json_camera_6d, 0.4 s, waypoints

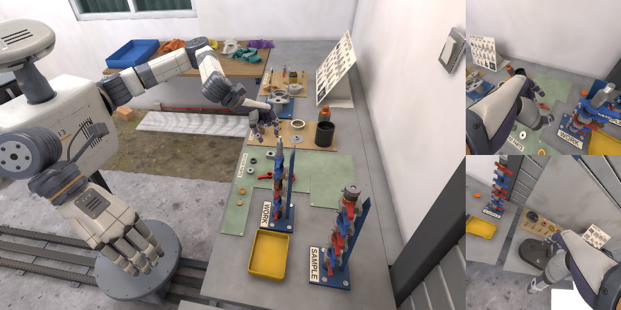R -183 157 491, 9 74 67, 87 27 -41, 96, tips 15 -12 123, 21 106 124, 4 106 125, -13 107 122, -28 104 102. L 112 -65 862, 34 90 26, -84 42 -35, 29, tips 15 -16 124, 15 -77 125, 6 -43 74, -10 -40 66, -22 -39 60. Camera 833, -9 -74 -67
{"right": {"position": [-0.183, 0.157, 0.491], "rotation": [0.478, -0.620, 0.622, 0.874, 0.267, -0.406], "gripper": 0.096, "thumb": [0.015, -0.012, 0.123], "index": [0.021, 0.106, 0.124], "middle": [0.004, 0.106, 0.125], "ring": [-0.013, 0.107, 0.122], "little": [-0.028, 0.104, 0.102]}, "left": {"position": [0.112, -0.065, 0.862], "rotation": [0.426, 0.097, -0.899, -0.836, 0.420, -0.352], "gripper": 0.029, "thumb": [0.015, -0.016, 0.124], "index": [0.015, -0.077, 0.125], "middle": [0.006, -0.043, 0.074], "ring": [-0.010, -0.040, 0.066], "little": [-0.022, -0.039, 0.060]}}

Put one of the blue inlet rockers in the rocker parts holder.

{"right": {"position": [-0.183, 0.158, 0.491], "rotation": [0.478, -0.620, 0.622, 0.874, 0.267, -0.406], "gripper": 0.096, "thumb": [0.015, -0.012, 0.123], "index": [0.021, 0.106, 0.124], "middle": [0.004, 0.106, 0.125], "ring": [-0.013, 0.107, 0.122], "little": [-0.028, 0.104, 0.102]}, "left": {"position": [0.113, -0.049, 0.784], "rotation": [0.346, 0.128, -0.930, -0.890, 0.358, -0.282], "gripper": 0.030, "thumb": [0.015, -0.016, 0.124], "index": [0.015, -0.077, 0.125], "middle": [0.006, -0.043, 0.075], "ring": [-0.010, -0.040, 0.066], "little": [-0.021, -0.039, 0.059]}}
